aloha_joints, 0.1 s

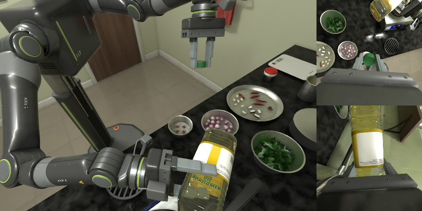R joints 15 53 92 41 -21 88, 669 -496 299, 100 2 -9, 8 24 97, 74. L joints 94 -13 26 36 -97 159, 645 -178 372, 0 -41 -91, -87 -45 20, 35. Torso joints 775. Camera 643 -629 664, -22 66 -72, 97 20 -12
[1.646, -0.228, 0.449, 0.623, -1.690, 2.778, 0.32, 0.255, 0.916, 1.613, 0.724, -0.366, 1.530, 0.67, 0.775]

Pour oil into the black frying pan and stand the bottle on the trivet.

[1.639, -0.228, 0.461, 0.621, -1.696, 2.782, 0.25, 0.253, 0.917, 1.616, 0.721, -0.359, 1.542, 0.59, 0.775]
